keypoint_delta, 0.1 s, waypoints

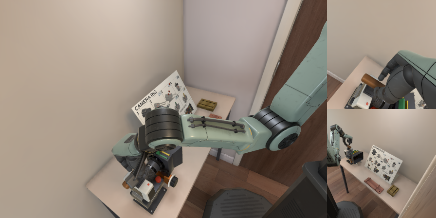R -139 452 261, -2 100 -2, -83 0 56, 10, tips 20 35 148, 22 74 149, 8 54 76, -13 51 67. Base. Camera 704, -6 63 77, 100 10 0

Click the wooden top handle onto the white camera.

R504487500510500500502501504t500495500i499505500m500499502r500499502 B500500501
